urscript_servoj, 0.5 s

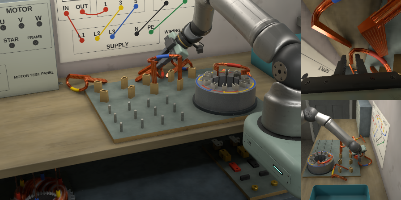R joints 79 66 -26 69 87 59 27, 149 -724 855, 64 -35 -68, 2 90 -44, 23. Torso joints 531. Base. Camera 739 982 1532, -28 -86 -42, -95 32 -2
servoj([1.3802, 1.1471, -0.4470, 1.2101, 1.5234, 1.0370, 0.4716])
rq_move(202)
set_torso([0.531])
set_base([0.000, 0.000, 0.0000])

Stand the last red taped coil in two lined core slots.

servoj([1.3794, 1.1413, -0.4481, 1.2133, 1.5206, 1.0383, 0.4741])
rq_move(255)
